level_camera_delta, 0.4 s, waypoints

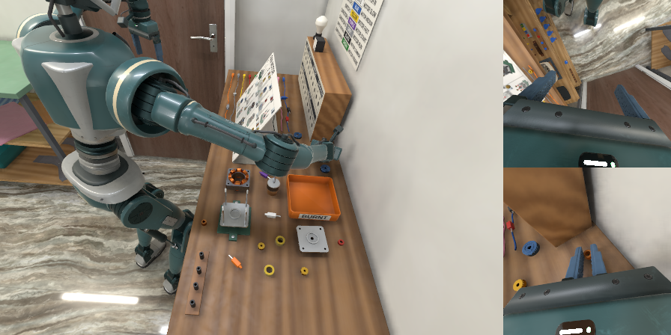R 349 659 758, 35 58 74, 91 -1 -42, 15. L -360 411 957, 0 100 0, -81 0 58, 110. Base. Camera 687, 5 72 69, 100 -7 0

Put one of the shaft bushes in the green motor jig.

R420367511500456500492 L500500500 B500500500
